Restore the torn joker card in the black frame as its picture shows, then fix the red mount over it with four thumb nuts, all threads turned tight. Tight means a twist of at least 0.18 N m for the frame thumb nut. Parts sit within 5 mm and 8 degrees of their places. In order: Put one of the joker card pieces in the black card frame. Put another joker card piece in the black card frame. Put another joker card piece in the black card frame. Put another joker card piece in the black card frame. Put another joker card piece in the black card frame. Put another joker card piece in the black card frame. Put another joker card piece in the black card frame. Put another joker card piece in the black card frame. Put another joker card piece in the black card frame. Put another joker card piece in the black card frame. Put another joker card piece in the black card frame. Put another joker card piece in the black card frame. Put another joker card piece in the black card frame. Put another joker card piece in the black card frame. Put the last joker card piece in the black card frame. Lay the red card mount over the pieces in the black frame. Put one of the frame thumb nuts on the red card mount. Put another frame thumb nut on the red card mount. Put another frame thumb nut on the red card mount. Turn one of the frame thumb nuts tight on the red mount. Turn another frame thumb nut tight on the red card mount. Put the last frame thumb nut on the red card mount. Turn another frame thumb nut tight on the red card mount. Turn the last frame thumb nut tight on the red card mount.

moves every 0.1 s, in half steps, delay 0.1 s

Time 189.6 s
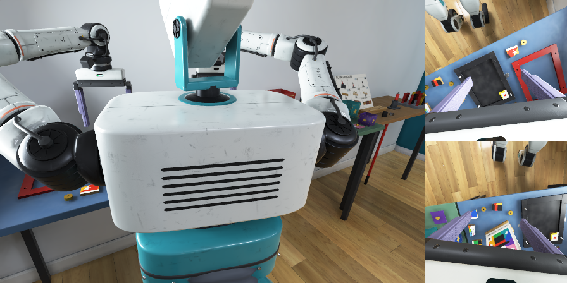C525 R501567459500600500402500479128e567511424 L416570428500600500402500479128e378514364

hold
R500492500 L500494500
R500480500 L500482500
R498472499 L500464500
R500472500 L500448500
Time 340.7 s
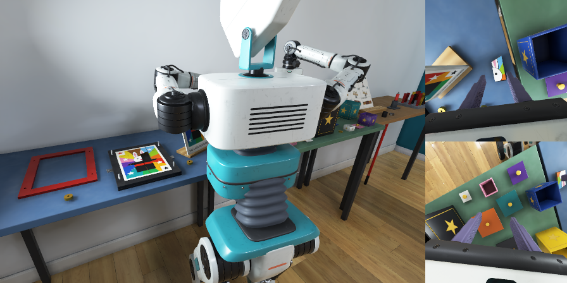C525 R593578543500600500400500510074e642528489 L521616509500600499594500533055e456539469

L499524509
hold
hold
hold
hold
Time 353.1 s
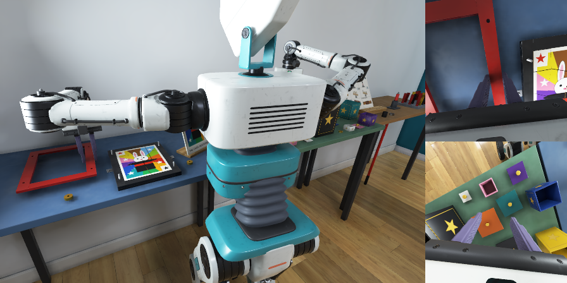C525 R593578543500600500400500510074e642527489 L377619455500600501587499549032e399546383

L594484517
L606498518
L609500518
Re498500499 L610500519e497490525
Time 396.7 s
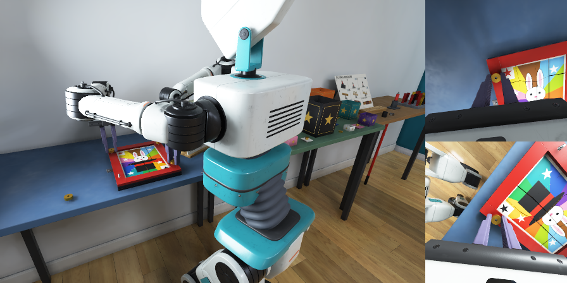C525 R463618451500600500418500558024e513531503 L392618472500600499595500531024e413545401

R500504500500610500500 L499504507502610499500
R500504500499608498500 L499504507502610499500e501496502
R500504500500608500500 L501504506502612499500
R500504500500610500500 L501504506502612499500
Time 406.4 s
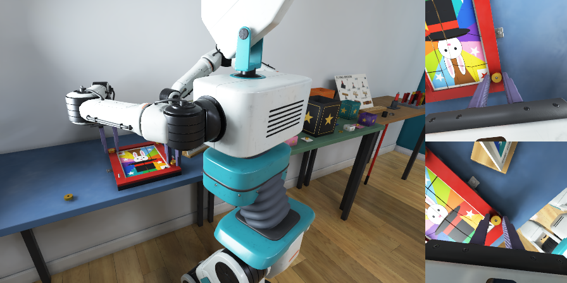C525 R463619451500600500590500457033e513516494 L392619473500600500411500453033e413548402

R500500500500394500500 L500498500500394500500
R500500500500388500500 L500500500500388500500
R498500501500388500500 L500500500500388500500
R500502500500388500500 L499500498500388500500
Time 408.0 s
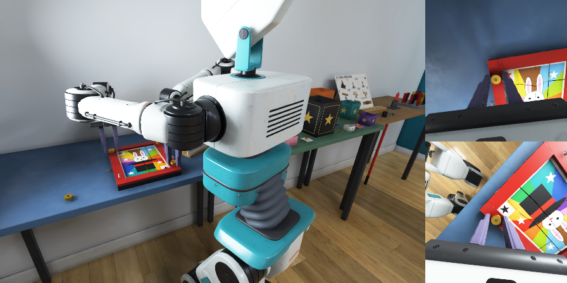C525 R463619451500600500405500532033e513534504 L391619473500600500583500556033e413545401

R500500500500388500500 L500500500500388500500
R500500500500388500500 L500500500500388500500
R500500500500388500500 L500500500500388500500
R500500500500388500500 L500500500500388500500e501492502
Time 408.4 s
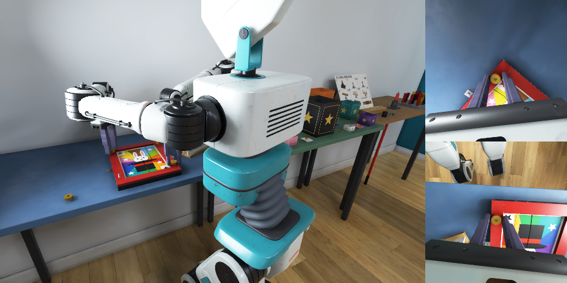C525 R463619451500600500413500450033e514536505 L391619473500600500512500599033e413545401

R500500500500388500500 L500500500500388500500
R500500500500388500500 L500500500500388500500
R500500500502388499500 L500500500500388500500
R500502500502392499479 L500500500500392500479
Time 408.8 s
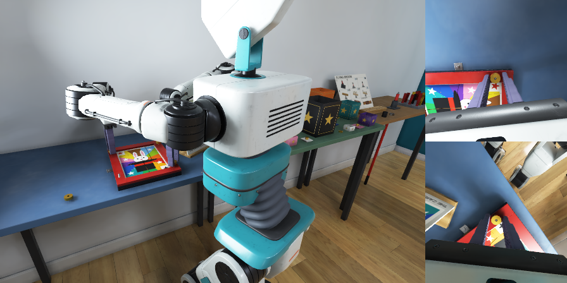C525 R463619451500600499480499402033e514538505 L392619473500600500434500575033e414544402

R500500500500426500500 L500500500500426500500
R500500500500470500500
L500500500500496500500
hold
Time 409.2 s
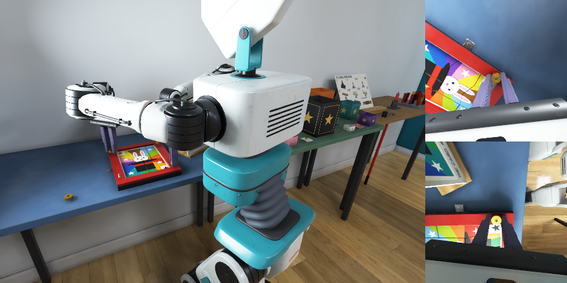C525 R463619451500600500533500406023e514540505 L392619473500600500405500530024e414544402

hold
R500500500500504500500 L498500501500502500500
R500500500500538500500 L498500501500538500500
R500500500500582500500e498490497 L498500501500584500500
R500500500500606500500 L498500501500606500500
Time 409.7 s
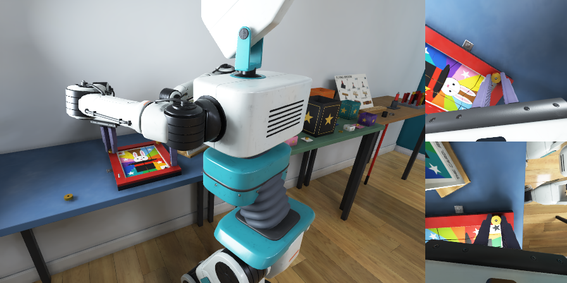C525 R463619451500600500522500403023e514540505 L392619473500600500409500541023e414544402

R500502500500612500500 L498500501500612500500
R500502500500612500500 L498500501500614500500
R500502500500612500500e501486497 L497500502500614500500
R500502500500612500500 L497500502500614500500
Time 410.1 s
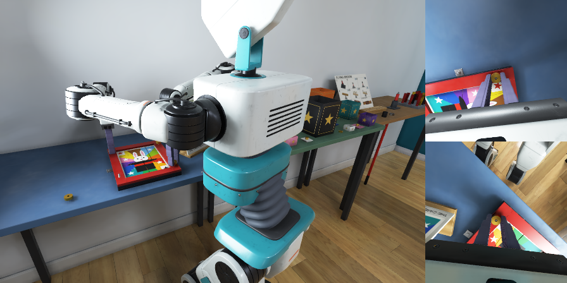C525 R463619451500600500444500417023e514538505 L392619473500600500467500594023e413545401

R500502500500612500500 L498500504500614500500
R500502500500612500500 L498500504502614499500
R500502500500612500500 L496500505503614501500
R500502500500612500500 L496500505503614501500e499498498
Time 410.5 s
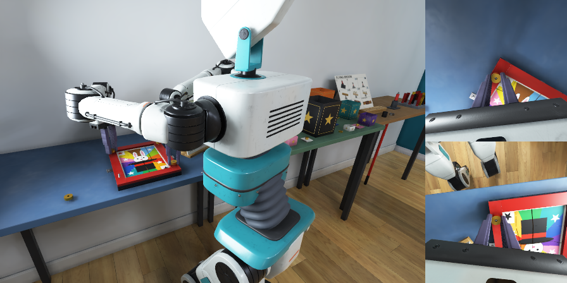C525 R463619451500600500401500487023e514535504 L392619472500600499549501587024e413546401

R500502500500612500500e499482494 L497500506503614501500
R500502500500612500500 L499500505502614499500
R500502500500612500500 L499500505502612499500
R500502500500612500500 L499500507502614499500
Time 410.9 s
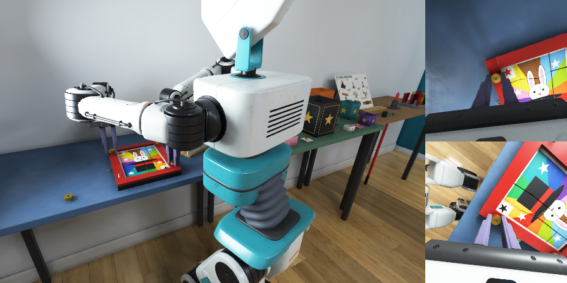C525 R463619451500600500425500566023e513532503 L392619472500600499598500521023e413545401

R500502500500612500500 L499500507502614499500
R500502500500612500500e500480491 L499500507502614499500
R500502500500612500500 L501500506502614499500
R500502500500612500500 L501500506501614497500
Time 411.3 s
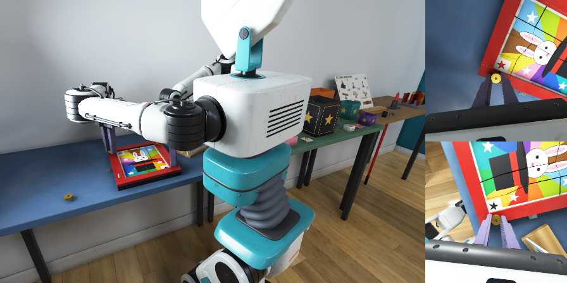C525 R463619451500600500499500600023e513528502 L391619472499600499581500441023e413546401

R500502500500612500500 L501500506501614497500
R500502500500612500500 L503500505502614499500
R500502500500612500500 L503500505502614499500
R500502500500612500500e500472484 L503500505502614499500
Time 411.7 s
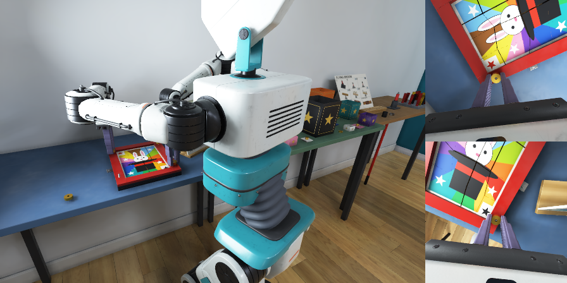C525 R463619451500600500574500567023e513524500 L391619473500600500510500400023e413547401

R500502500500612500500 L502500503502614499500
R500502500500612500500 L502500503499614498500
R500502500500608500500 L502500503499612498500
R500502500500574500500 L501500502502576499500
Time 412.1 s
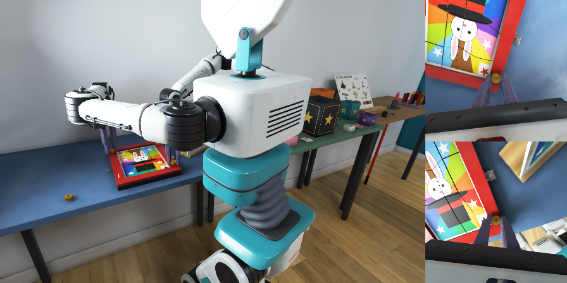C525 R463619451500600500599500488023e513518496 L391619473500600500432500427024e413548401

R500502500500530500500 L501500502502530499500
hold
hold
R500502500500498500510 L501500502500500500510
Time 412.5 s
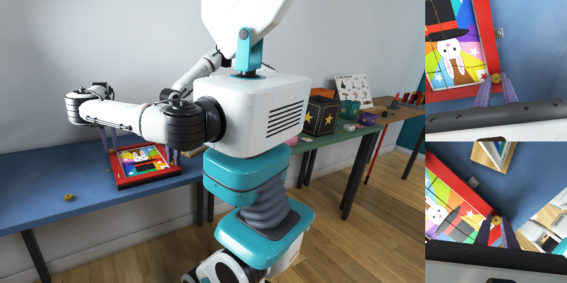C525 R463619451500600500590500456023e513516494 L391619473500600500411500454023e413548401

hold
hold
hold
hold
hold
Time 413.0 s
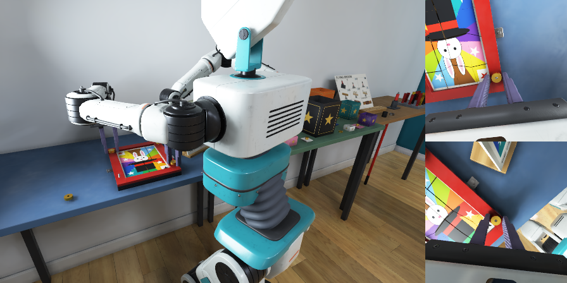C525 R463620451500600500590500456033e513516494 L392619473500600500411500454033e413548401

R498498501500484500500 L499500498500484500500
R498498501500444500500 L500500500500444500500e499492498
R500500500500410500500 L500500500500410500500
R500502500500398500500 L500500500500398500500
